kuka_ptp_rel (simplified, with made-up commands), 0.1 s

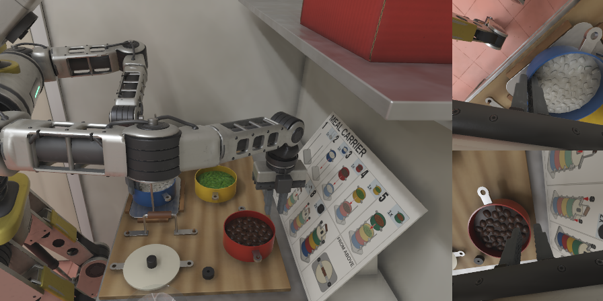R joints 93 30 -102 49 -81 83 -59, 595 -286 108, 0 -1 -100, 98 -22 0, 20. L joints 94 3 -105 109 89 -75 35, 293 -56 69, 0 0 -100, 94 33 0, 4. Torso joints 387. Base. Camera 262 -791 599, 32 81 -50, 94 -35 4

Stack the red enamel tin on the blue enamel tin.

R: PTP_REL {A1 0.01, A2 0.02, A3 0.00, A4 0.05, A5 -0.01, A6 0.00, A7 0.03}
L: PTP_REL {A1 0.52, A2 0.18, A3 0.75, A4 0.23, A5 0.70, A6 -0.59, A7 -0.06}
L: GRIP(0.3)
